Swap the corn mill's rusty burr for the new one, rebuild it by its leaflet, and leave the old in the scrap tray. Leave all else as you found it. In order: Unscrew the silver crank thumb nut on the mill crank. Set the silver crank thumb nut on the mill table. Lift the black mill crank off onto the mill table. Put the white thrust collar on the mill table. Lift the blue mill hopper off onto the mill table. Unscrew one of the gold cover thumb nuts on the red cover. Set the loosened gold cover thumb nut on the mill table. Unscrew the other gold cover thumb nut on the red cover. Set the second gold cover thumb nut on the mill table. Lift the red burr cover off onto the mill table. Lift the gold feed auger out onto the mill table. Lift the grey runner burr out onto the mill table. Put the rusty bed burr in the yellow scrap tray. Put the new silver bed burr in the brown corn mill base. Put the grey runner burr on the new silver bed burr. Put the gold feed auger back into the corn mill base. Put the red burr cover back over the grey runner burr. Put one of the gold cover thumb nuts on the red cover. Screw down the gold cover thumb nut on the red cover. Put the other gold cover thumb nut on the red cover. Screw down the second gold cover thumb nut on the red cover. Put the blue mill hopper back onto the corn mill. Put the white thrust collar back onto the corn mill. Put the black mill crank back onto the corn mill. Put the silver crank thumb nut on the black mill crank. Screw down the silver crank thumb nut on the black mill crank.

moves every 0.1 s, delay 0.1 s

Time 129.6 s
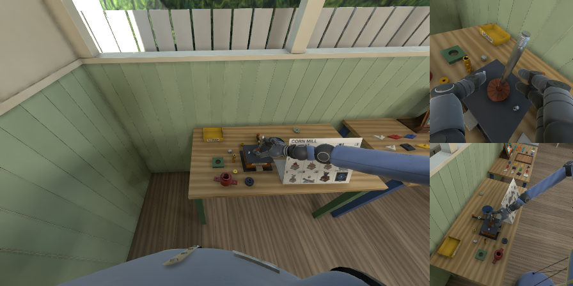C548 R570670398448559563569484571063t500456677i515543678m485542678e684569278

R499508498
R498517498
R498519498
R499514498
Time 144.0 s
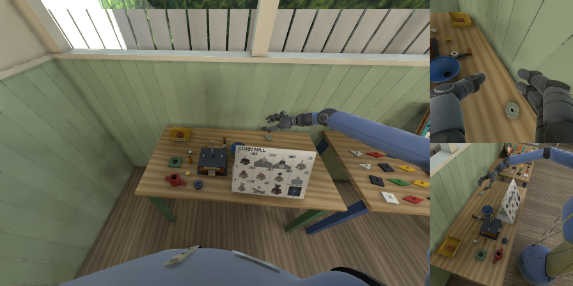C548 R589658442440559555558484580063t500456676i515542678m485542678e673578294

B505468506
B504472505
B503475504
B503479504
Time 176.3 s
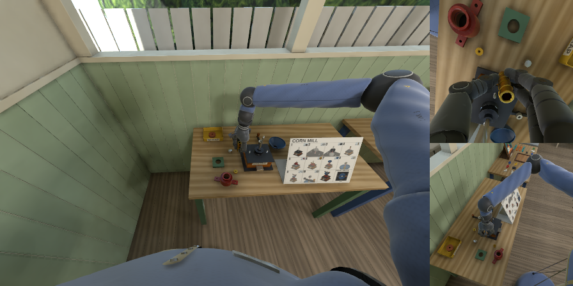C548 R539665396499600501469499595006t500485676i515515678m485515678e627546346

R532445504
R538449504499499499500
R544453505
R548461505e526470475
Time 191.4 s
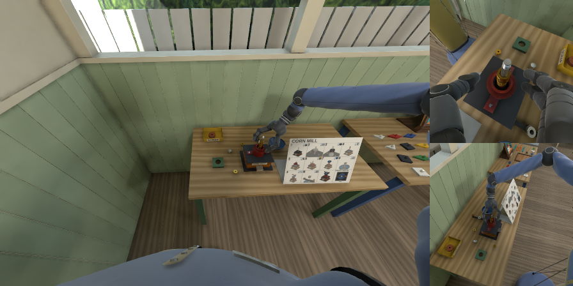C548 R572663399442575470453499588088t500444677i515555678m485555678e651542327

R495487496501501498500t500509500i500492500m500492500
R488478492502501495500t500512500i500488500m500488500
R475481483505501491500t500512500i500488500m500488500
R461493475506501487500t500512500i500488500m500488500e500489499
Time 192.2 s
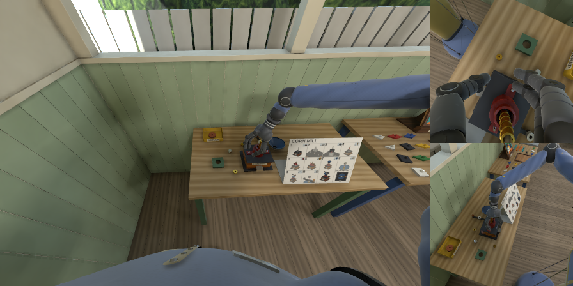C548 R552664385465592483457500590044t500466677i515533678m485533678e651536328

R462535475509502481500t500508498i500493499m500494499
R466540477508502482500t500517495i500486497m500487497
R473542482507502485500t500499500i500500501m500499500e451518534
R481541487505501488500t500493502i500505501m500504501e455521528
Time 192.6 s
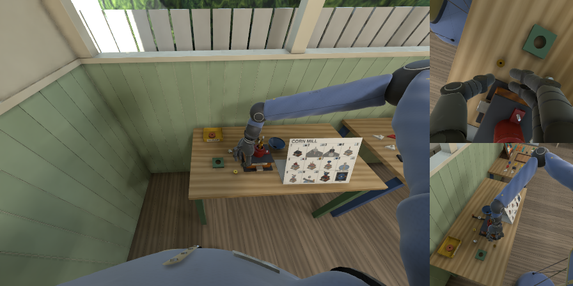C548 R537680376491600496460500592022t500479673i515523676m485524676e633540342

R490534492503501493500e471522517
R495526496i500503500
R499512498501500499500
R500503498
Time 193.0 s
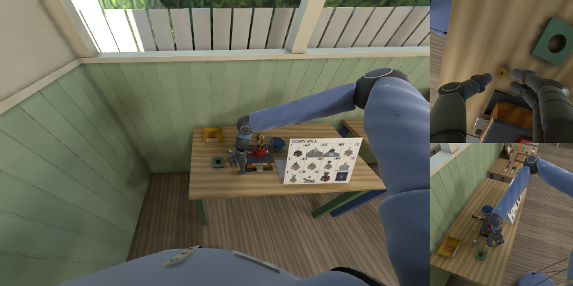C548 R534694373500600499461500592038t500469676i515530678m485530678e621548350

hold
hold
R498506499t500504500i500496500m500496500
R498513498i500495500
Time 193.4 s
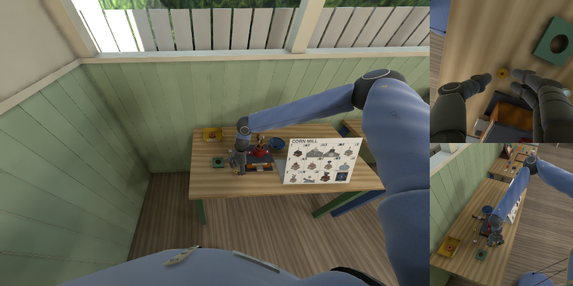C548 R534695374500600500461500592038t500469676i515530678m485530678e620549350

R499514498t500504500i500495500m500495500
R499511499t500504500i500495500m500496500
R498508499t500504500i500495500m500496500
R498504499t500504500i500495500m500496500e498502501
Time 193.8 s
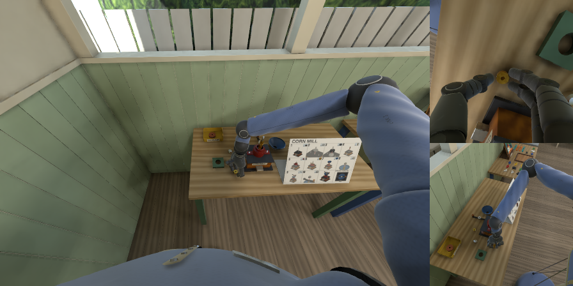C548 R534701373500600500461500592027t500475676i515524678m485524678e619553350

Rt500504500i500495500m500496500
R499499499t500504500i500495500m500496500
Rt500499500i500495500m500496500
Rt500501499i500498499m500499499
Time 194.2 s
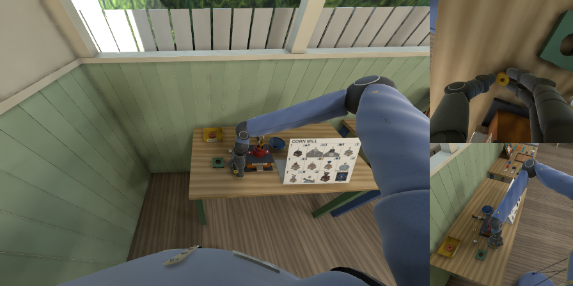C548 R534702373500600500461500592019t500478677i515519678m485521678e618553351

Rt500506498i500496498m500497499
Rt500511496i500494497m500495498
R499497500t500511496i500493497m500493498
R501486501
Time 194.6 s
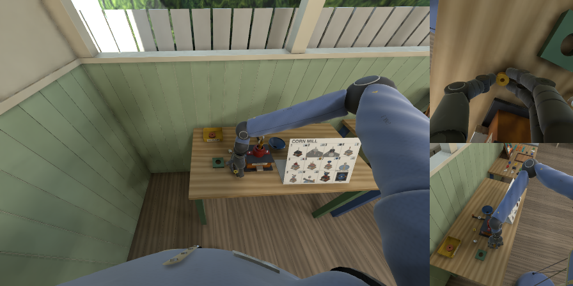C548 R534702373500600500461500592017t500479676i515518678m485520678e618553351

R503473503500498500500t500509497
R510460510500495500500i500493498
R516453518500493500500e514464492
R521450523500491500500e514460490
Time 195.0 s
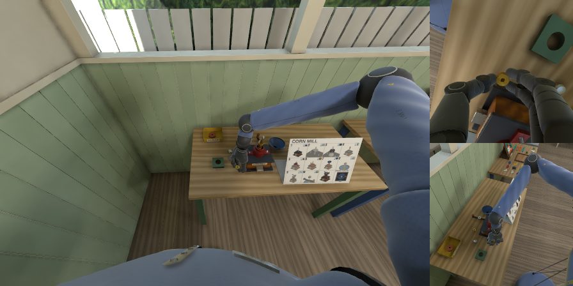C548 R537689376500600500456500590016t500480676i515518678m485520678e622547349

R524450526500489499500e516463488
R526451528499489499500e515465487
R526453530499489500500e511465488
R528462530500491499500
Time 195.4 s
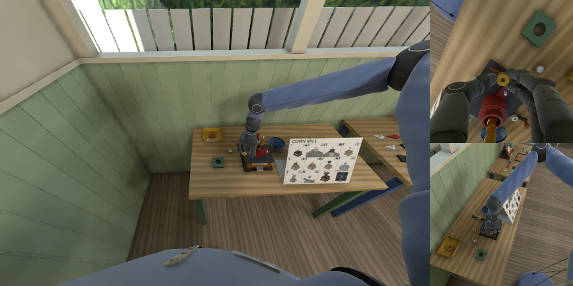C548 R548668388499600500443500582016t500480676i515518678m485520678e628529344

R526473528500493499500
R516500517500496499500
R504525505
R499533499e496522507
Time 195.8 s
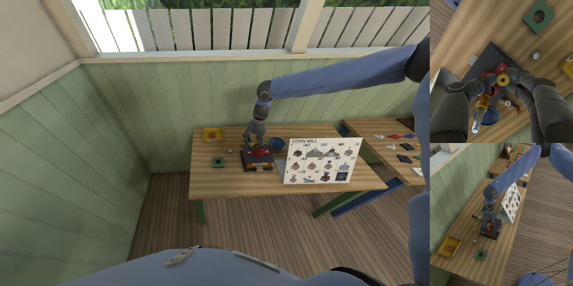C548 R557663398500600499436500577016t500480676i515518678m485520678e631522341

R498525499e497517505
R499511499501500500500e499509502
R499503498
hold
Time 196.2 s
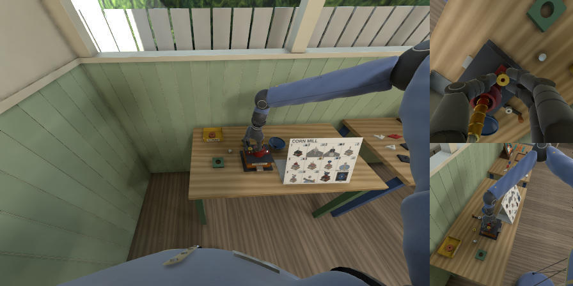C548 R557672397500600500436500577016t500480676i515518678m485520678e630528343

hold
R499500498
R499501498501500501500
R500502498
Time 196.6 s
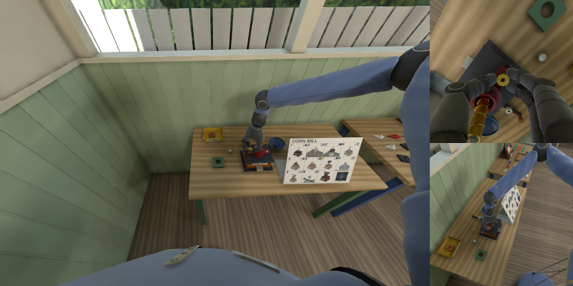C548 R557672397500600500436500577016t500480676i515518678m485520678e630529343

R500503498
R499504499
R499504500
R499504500500500500500
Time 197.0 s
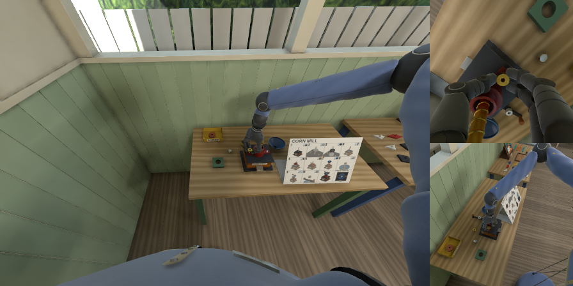C548 R557674397499600501436499577016t500480676i515518678m485519678e631530343

R499505499500503500500
R499502498500516500500
R498500498500529500500i500493497m500492497e504512499
R498500498500536500500
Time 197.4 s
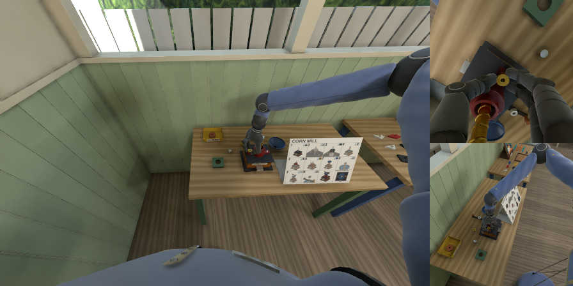C548 R557676397499600501449499586015t500481675i515518678m485520678e631533342

R498499499500535500500e503511499
R498497498500522500500
R498494499
hold
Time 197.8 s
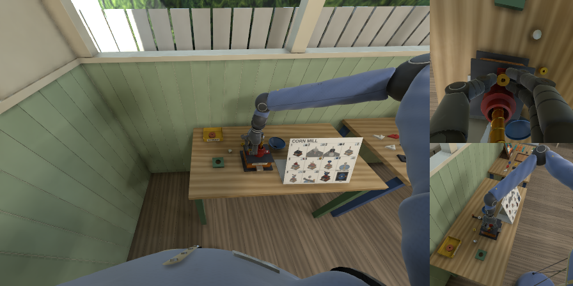C548 R557675397499600501486499599015t500481675i515518677m485519677e633536342

R499495499500500500500
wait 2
R499497499499500500500t500506498i500494498m500494498
R498499499499499499500t500502499i500498499m500498499
R498500500499495499500t500499500i500501500m500501500
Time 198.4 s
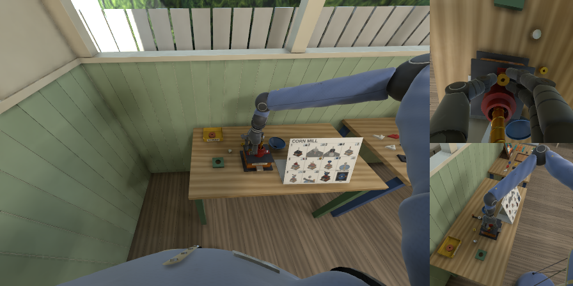C548 R557675397499600501486499599015t500480676i515518677m485519677e633536342

R498500500500491500500t500498500i500502500m500502500
R493500498500488500500t500497500i500504500m500504500
R487501496500488500500t500496500i500505500m500505500
R479501493500493500500t500495500i500506500m500505500
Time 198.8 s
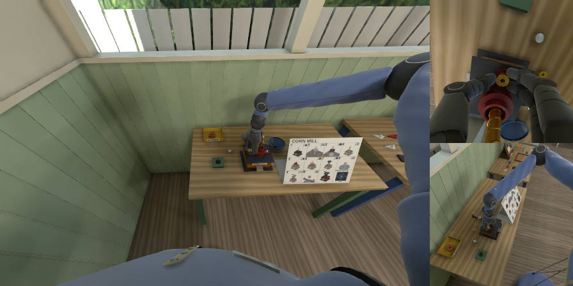C548 R556676397500600500475500597021t500478676i515520677m485522678e631536343

R477499490m500504500e489501507
R483498484m500502500
R493498481
R506499487t500499501m500499501
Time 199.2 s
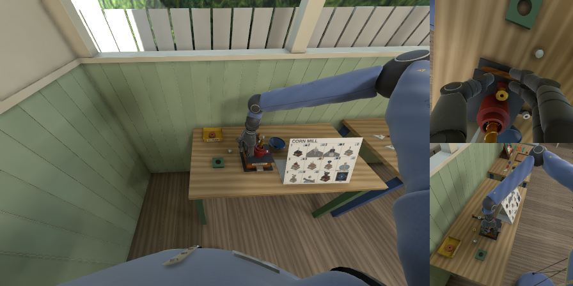C548 R548676394500600500469500595030t500473676i515525677m485527678e627536345

R515499496i500501501
R518499503m500499500
R519499506
R525500508e510498493
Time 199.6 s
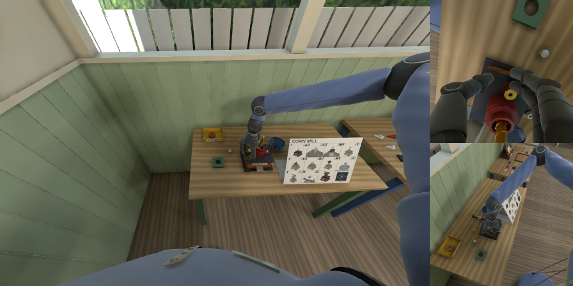C548 R551676391499600500468499595034t500472677i515527678m485531679e632536343

R523500508m500487498
R511499518m500484497
R500498528m500486497
R489499523500500499500i500496499m500495499
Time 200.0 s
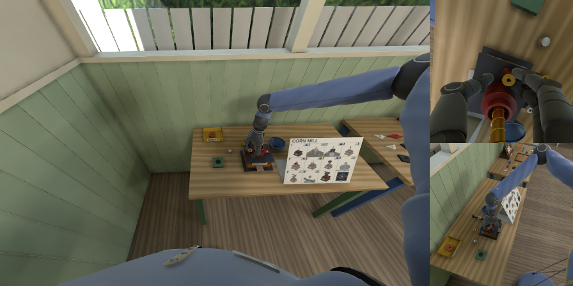C548 R559676396499600500468500595034t500472677i515530679m485528678e633535341

R482499510i500498499m500502500e483501511
R479499502m500504501
R478499500t500510498
R478499499t500513497i500501500
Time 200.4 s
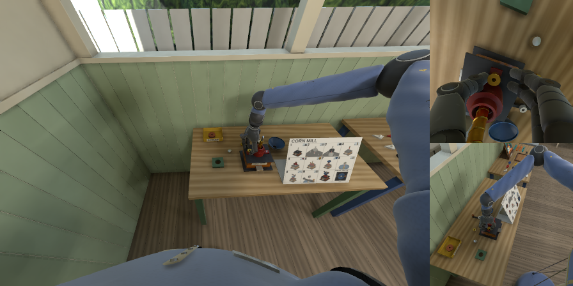C548 R554676402500600499468501595040t500462679i515526678m485525678e626536346

R479498494t500514496
R488498476t500510497e504500498
R501498460t500500501e517499490
R511498469t500496501e520500488
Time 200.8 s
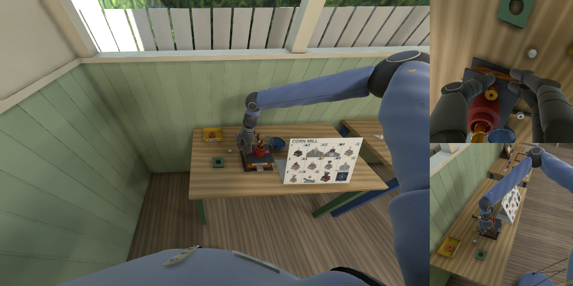C548 R547676399500600500468500595028t500476675i515527678m485526678e624536347

R516499488t500495501e516502490
R517499503e511501493
R519500508e510501494
R524500509e511499493
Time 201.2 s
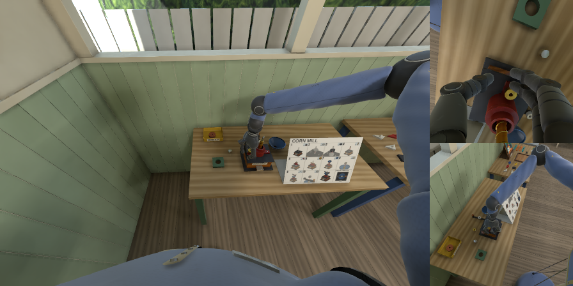C548 R551676391499600501467499594033t500472676i515527678m485530679e631535344

R524500508m500489497
R512499517m500485497
R500498529i500498500m500486497
R489499523i500496499m500495499
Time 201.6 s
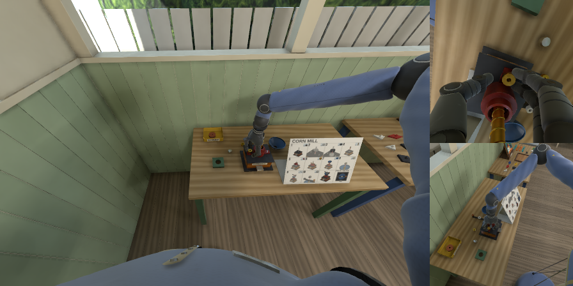C548 R559676396499600500467500595034t500472676i515530679m485528678e633535341

R482499510i500498500m500501501
R479499502t500504500i500499500m500504501e485501509
R478499500t500509499
R477499499t500513498
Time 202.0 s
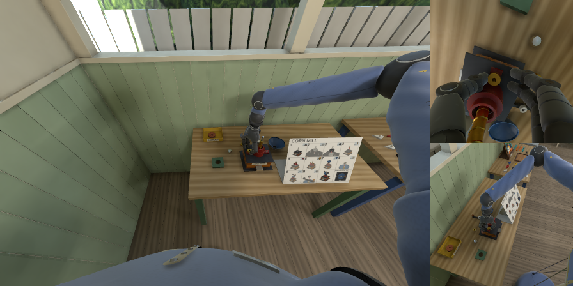C548 R554676402500600499468501595040t500462678i515526678m485525678e626535346

R479498494t500514497
R488498476t500510498
R500498460t500501500e518500490
R511498469t500496501e521499488
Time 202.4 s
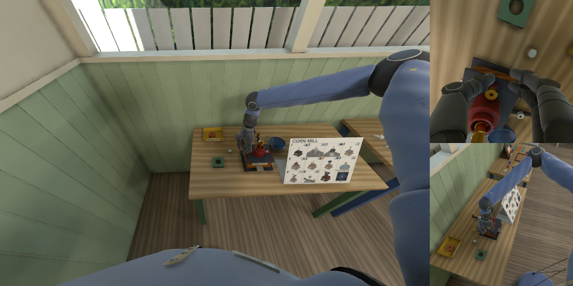C548 R547676397500600500468500595027t500476676i515526678m485527678e625536347

R517498489e514500491
R517500503
R519500508
R524500508m500494499
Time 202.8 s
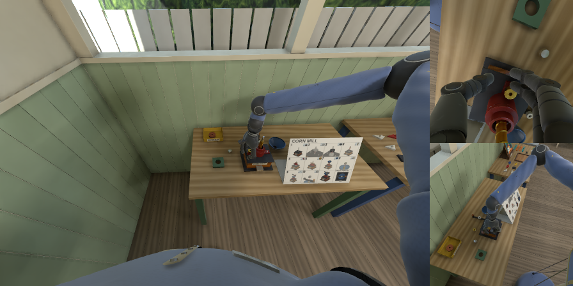C548 R551676391499600501467499594033t500473676i515526678m485532679e631535344

R523501508m500487498
R511499518m500484497
R500499528m500486497e482501512
R489499523m500496499
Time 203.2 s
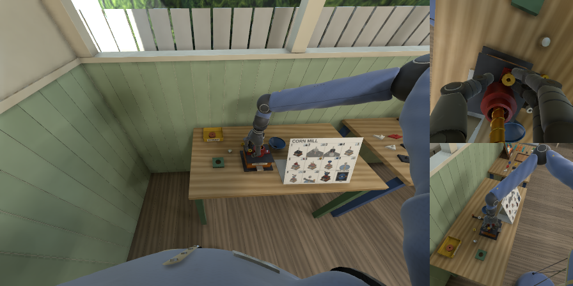C548 R559676396499600500467500595033t500473677i515529679m485527678e634536341

R482498510m500502501
R480498502m500504501
R478499500t500509498
R477499499t500513497
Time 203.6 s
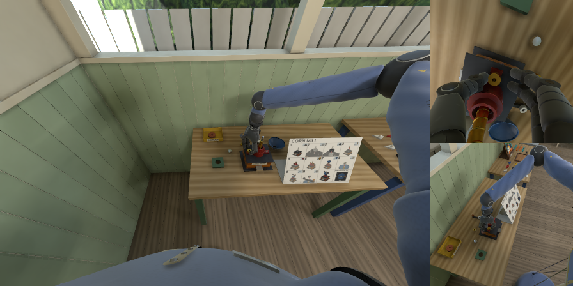C548 R554676402500600499468501595040t500463678i515527678m485525678e627536346

R479499496t500513497m500501500
R490498485t500508498
R501498476t500500501e510499494
R504497482t500497501
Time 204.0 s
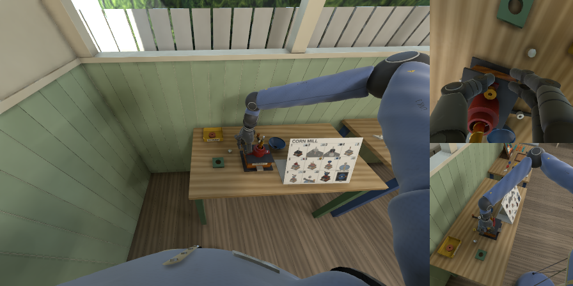C548 R547676399500600500468500595028t500476675i515527678m485526678e625537347

R501498493t500496501
hold
hold
hold
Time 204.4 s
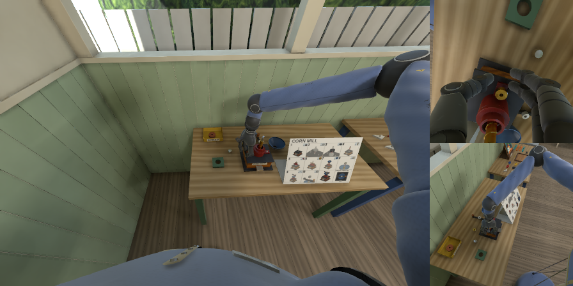C548 R548676395500600500468500595031t500472676i515527678m485526678e626536346

hold
R500498498
hold
hold
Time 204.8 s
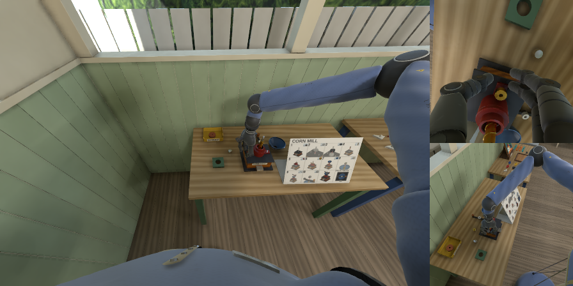C548 R548676395500600500468500595031t500472676i515527678m485526678e627536346

R499499499
hold
hold
R498499491
R499498483
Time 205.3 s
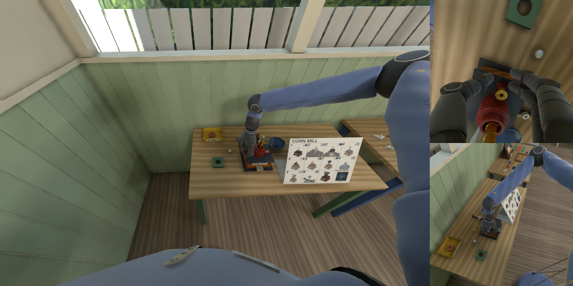C548 R548676394500600500468500595031t500472676i515527678m485526678e627536346

R507498487
R514499496
R517499503e509498494
R521500506
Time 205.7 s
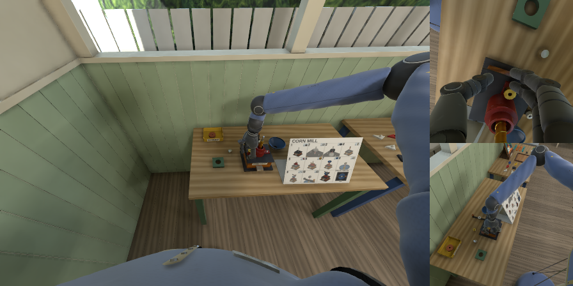C548 R551676390500600500468500595033t500472676i515527678m485528678e631536343

R524500507m500492499
R522500507m500486497
R510499518m500483497
R500499529m500486497
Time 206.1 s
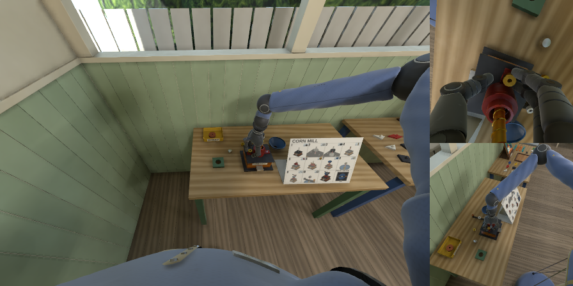C548 R559676394499600500467500594036t500472676i515531679m485530679e634535341

R489499523i500495499m500496499e481504513
R482499509i500499500m500503501e483501511
R480498502t500504499
R478499500t500509498m500504501
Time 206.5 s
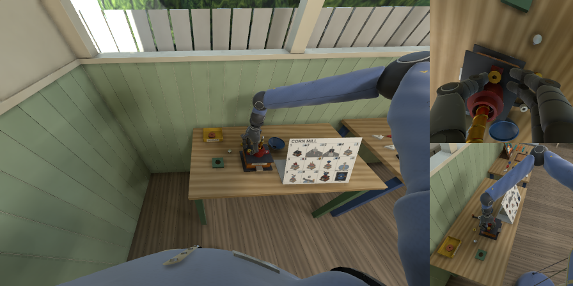C548 R556677402500600499468501595038t500464678i515526678m485523677e628536345

R477499499t500513498
R478498494t500515497
R488498476t500511498e503499498
R501498461t500501500
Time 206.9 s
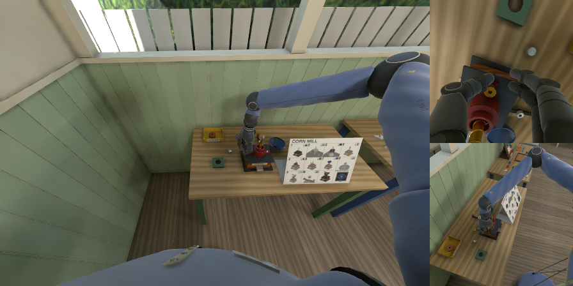C548 R547677400500600500468500595028t500475676i515526678m485526678e624537347

R512497470t500496501
R516498488
R517500502
R520501508
